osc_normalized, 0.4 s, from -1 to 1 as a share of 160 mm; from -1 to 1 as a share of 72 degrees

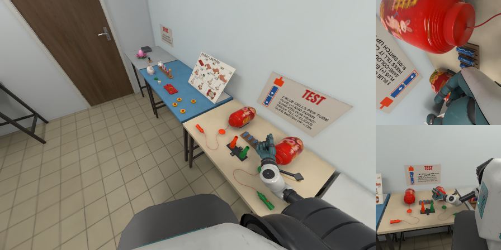R 353 -516 159, 80 -36 47, 35 -35 -87, 10, tips 15 28 124, 15 64 125, 7 44 74, -10 40 66, -22 39 60. Base. Camera 72 -22 691, 64 -14 -75, -21 -98 0

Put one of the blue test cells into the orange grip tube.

[0.076, -0.145, -0.073, 0.373, -0.105, -0.145, 0.78, 0.000, 0.000, 0.000, 0.000, 0.000, 0.000, 0.000, 0.000, 0.000, 0.000, 0.000, 0.000, 0.000, 0.000, 0.000, 0.000, 0.000, 0.000]
